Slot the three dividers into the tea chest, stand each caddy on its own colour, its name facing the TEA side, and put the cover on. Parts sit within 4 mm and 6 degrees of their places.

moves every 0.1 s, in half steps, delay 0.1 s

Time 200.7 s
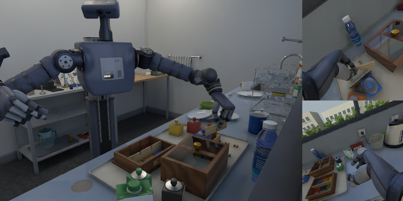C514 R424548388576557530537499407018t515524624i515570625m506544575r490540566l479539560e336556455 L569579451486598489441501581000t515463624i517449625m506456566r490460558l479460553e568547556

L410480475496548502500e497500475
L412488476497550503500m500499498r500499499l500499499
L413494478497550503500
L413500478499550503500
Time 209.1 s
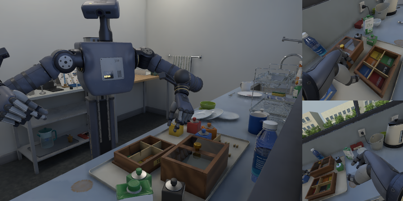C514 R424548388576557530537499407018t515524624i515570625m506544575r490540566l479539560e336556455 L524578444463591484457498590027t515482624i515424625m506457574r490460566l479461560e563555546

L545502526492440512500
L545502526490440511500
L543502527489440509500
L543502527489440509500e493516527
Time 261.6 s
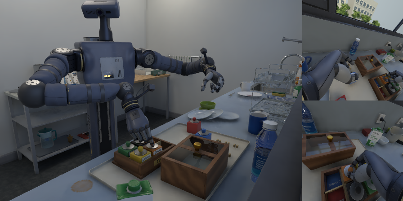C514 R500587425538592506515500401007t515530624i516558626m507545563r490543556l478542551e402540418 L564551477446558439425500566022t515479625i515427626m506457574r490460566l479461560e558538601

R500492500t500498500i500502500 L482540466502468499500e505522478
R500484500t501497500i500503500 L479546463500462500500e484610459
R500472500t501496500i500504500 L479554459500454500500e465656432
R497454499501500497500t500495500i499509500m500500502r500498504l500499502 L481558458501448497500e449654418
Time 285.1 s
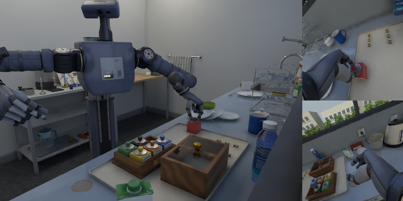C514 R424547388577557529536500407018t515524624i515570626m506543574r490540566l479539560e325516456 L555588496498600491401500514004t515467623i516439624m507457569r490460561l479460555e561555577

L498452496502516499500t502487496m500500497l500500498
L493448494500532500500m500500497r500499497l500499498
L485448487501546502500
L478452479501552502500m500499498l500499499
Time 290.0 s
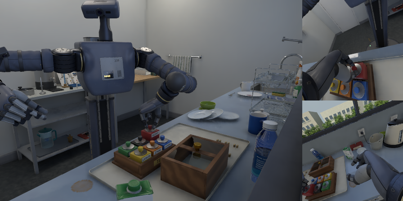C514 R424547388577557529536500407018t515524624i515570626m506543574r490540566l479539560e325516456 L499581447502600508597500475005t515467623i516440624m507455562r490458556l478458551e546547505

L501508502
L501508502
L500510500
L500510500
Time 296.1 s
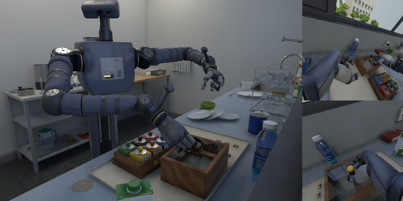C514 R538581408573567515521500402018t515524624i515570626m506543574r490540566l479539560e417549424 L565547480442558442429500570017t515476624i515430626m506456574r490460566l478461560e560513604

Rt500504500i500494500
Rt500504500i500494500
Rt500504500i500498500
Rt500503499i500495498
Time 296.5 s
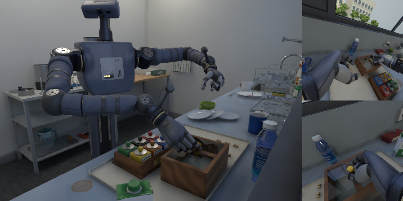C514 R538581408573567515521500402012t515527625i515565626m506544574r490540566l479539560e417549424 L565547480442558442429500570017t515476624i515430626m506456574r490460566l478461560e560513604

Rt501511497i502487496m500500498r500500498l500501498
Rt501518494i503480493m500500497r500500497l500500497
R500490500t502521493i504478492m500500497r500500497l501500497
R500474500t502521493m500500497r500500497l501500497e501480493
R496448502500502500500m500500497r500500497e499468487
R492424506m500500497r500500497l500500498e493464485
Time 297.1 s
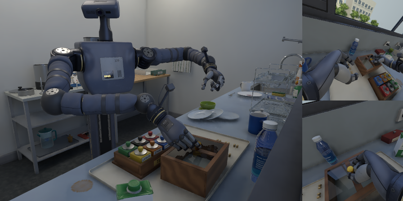C514 R538579407573567515521500402009t515529624i516562625m506544571r490540563l479539556e417547423 L565547480442558442429500570017t515476624i515430626m506456574r490460566l478461560e560513604

R479414512500502500500m500500497r500500497l500500498e486464484
R463414519500504500500e472462482
R443430530500504500500t504521493m500500497r500501497l500501498e457470482
R427448538500504500500e445482485
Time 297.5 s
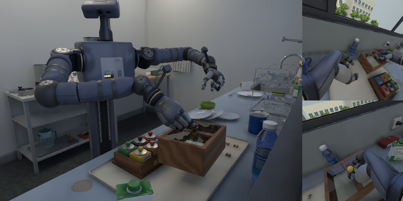C514 R533562410573567514518500402009t514529624i516562625m506544567r490540559l479539553e414540420 L565547480442558442429500570017t515476624i515430626m506456574r490460566l478461560e560513604

R416468542500506500500m500500497e439494491
R413484546m500501498r499501499l500501499e434500495
R412496549502504499500e433502497
R411498547502504499500e435502501
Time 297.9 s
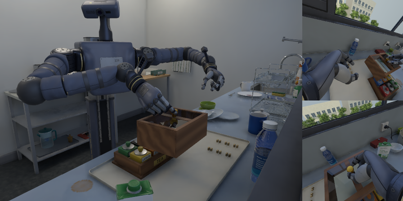C514 R516554419573567511515500401009t515529624i516562625m506544564r490541557l479541552e401537417 L565547480442558442429500570017t515476624i515430626m506456574r490460566l478461560e560513604

R413506546500504500500m500500499r500501499l500501499e436506505
R417518544500504500500e438510508
R439536534e450518512
R472552515e468526512
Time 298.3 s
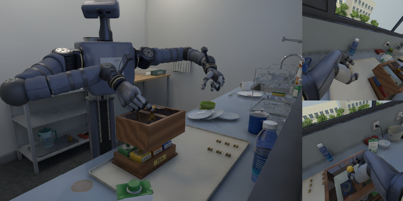C514 R497556429574567508511500401010t515529624i516562625m506545563r490542556l478542551e386539418 L565547480442558442429500570017t515476624i515430626m506456574r490460566l478461560e560513604

R495554502e485526511
R500542500
R500524500
R498510501
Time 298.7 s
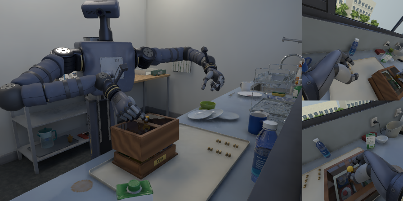C514 R494567431574567508511500401010t515529624i516562625m506545563r490542556l478542551e382545421 L565547480442558442429500570017t515476624i515430626m506456574r490460566l478461560e560513604

hold
hold
hold
R500500500
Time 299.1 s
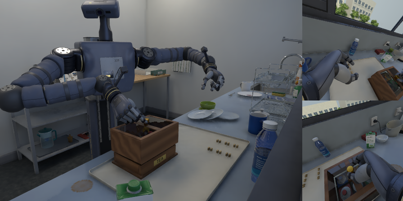C514 R494568430574567508511500401010t515529624i516562625m506545563r490542556l478542551e382545421 L565547480442558442429500570017t515476624i515430626m506456574r490460566l478461560e560513604

R497504499503502497500
R497508499505502496500
R499510498503502497500t505521493r500501500
R499510498
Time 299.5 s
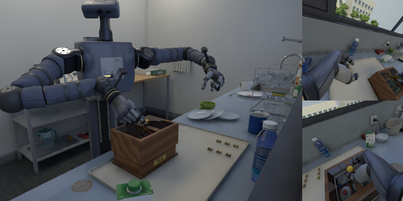C514 R493569430575566509510502401010t515529624i516562625m506545563r490542556l478542551e381546421 L565547480442558442429500570017t515476624i515430626m506456574r490460566l478461560e560513604

R500510500
R498508501
R498508501
R500508500
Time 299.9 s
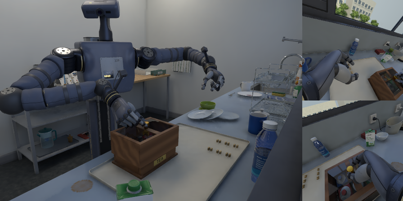C514 R494571430576565509510502400010t516529624i516562625m506545563r490543556l478542551e380547422 L565547480442558442429500570017t515476624i515430626m506456574r490460566l478461560e560513604

R500510500
R499510503
R498508501
R498508501
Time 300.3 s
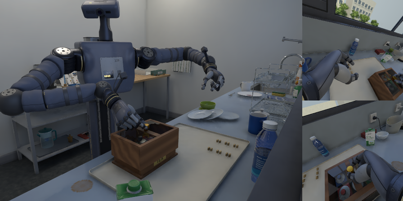C514 R494574430576565509510502400010t516529624i516562625m506545563r490543556l478542551e380549423 L565547480442558442429500570017t515476624i515430626m506456574r490460566l478461560e560513604

R500508500
R500508500
R500508500
R498510501e500498500
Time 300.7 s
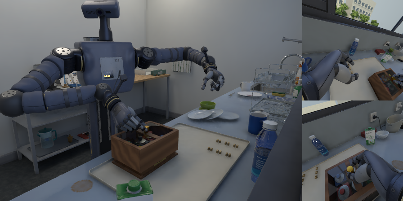C514 R494576430576565509510502400010t516529624i516562625m506545563r490543556l478542551e380550423 L565547480442558442429500570017t515476624i515430626m506456574r490460566l478461560e560513604

R498510501
R500508500
R500508500
R498508501
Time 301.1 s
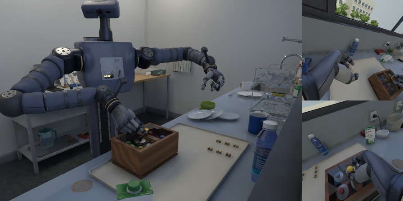C514 R494578430576565509510502400010t516529624i516562625m506545563r490543556l478542551e380550423 L565547480442558442429500570017t515476624i515430626m506456574r490460566l478461560e560513604

R498506501
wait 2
Rt503514496i501487496
Rt500503499i500497499
Rt500499500i500501500
Rt500498500i500502500
Rt501497500i501503500
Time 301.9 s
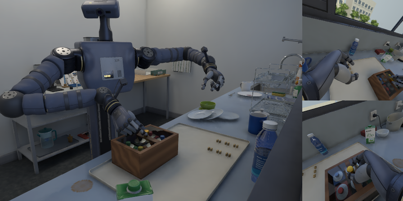C514 R494579430576565509510502400012t515527624i516565626m506545563r490543556l478542551e379551423 L565547480442558442429500570017t515476624i515430626m506456574r490460566l478461560e560513604

Rt500495500i500505500m500500501r500500501l500500501
Rt500488500i500513500m500499505r500497503l500498504
Rt499488500i499513500m500498507r500498506l500499503
Rm500499507r500500504l500499504
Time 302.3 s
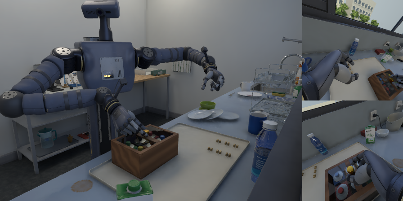C514 R493579430576565509510502400026t515518624i516574626m506544566r490541558l478541553e379551423 L565547480442558442429500570017t515476624i515430626m506456574r490460566l478461560e560513604

Rm500500506r500500503l500500503
Rm500501504r500500502l501498505
Rr500500502
Rm500500501r500500502
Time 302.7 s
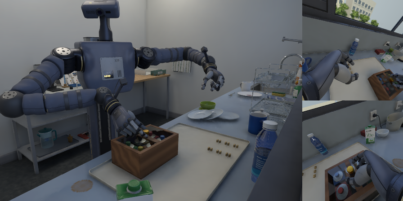C514 R493579430576565509510502400034t515512624i515580626m506544573r490541563l478539559e379551423 L565547480442558442429500570017t515476624i515430626m506456574r490460566l478461560e560513604

Rm500500501r500500502
R500498500
R500494500r500500502
R500486500r500499501
R500474500
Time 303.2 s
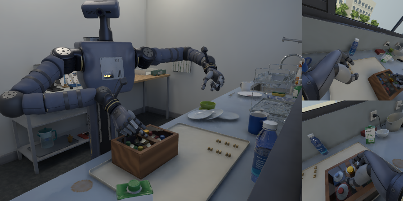C514 R494578430576565509510502400034t515512624i515580626m506544574r490541566l479539559e379551423 L565547480442558442429500570017t515476624i515430626m506456574r490460566l478461560e560513604

R497460499
R494440496500498500500e496466486
R484426490499494498500e479452488
R459424472499492498500e437444498
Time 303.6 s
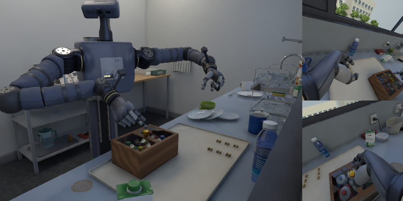C514 R493568430576565509511502401034t515512624i515580626m506544574r490540566l479539559e379546422 L565547480442558442429500570017t515476624i515430626m506456574r490460566l478461560e560513604

R433434458501492497500e401438514
R413458449500490496500e376442536
R405480444500490496500e369448555
R406494444501490497500e384452564
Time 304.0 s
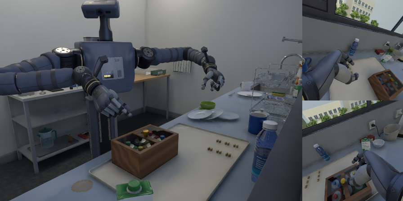C514 R477556420576563514518501402034t515512624i515580626m506544574r490540566l479539559e360534425 L565547480442558442429500570017t515476624i515430626m506456574r490460566l478461560e560513604

R417498448501492497500e407456562
R436500461499494498500
R457500473499496498500
R481500487
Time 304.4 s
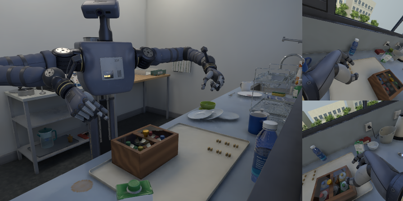C514 R461555410577562519523501403034t515512624i515580626m506544574r490540566l479539559e340524437 L565547480442558442429500570017t515476624i515430626m506456574r490460566l478461560e560513604

hold
hold
hold
R500500500
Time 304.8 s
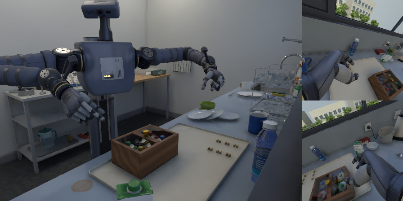C514 R460555409577561519523501403034t515512624i515580626m506544574r490540566l479539559e338523439 L565547480442558442429500570017t515476624i515430626m506456574r490460566l478461560e560513604

hold
hold
hold
hold
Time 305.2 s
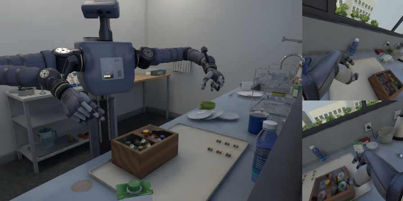C514 R460555409577561519523501403034t515512624i515580626m506544574r490540566l479539559e338523439 L565547480442558442429500570017t515476624i515430626m506456574r490460566l478461560e560513604

hold
hold
hold
hold
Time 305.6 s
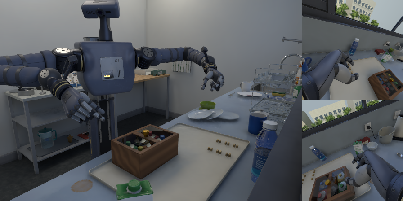C514 R460555409577561519523501403034t515512624i515580626m506544574r490540566l479539559e338523439 L565547480442558442429500570017t515476624i515430626m506456574r490460566l478461560e560513604

done
